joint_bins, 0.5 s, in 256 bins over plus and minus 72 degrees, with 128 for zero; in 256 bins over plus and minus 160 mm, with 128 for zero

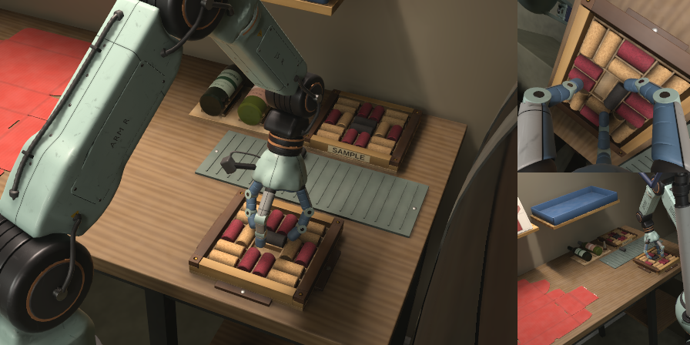R joints 27 35 101 -4 57 -16, 357 -218 52, -34 5 -94, 93 -14 -34, 67, tips 0 -42 146, 36 21 147, -35 21 147. Torso joints 292. Base. Camera -543 -395 915, 76 17 -62, 24 -97 3

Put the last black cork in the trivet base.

123 129 122 118 136 114 122 128 128 128 128 128 128 128 128 128 128 128 128 128
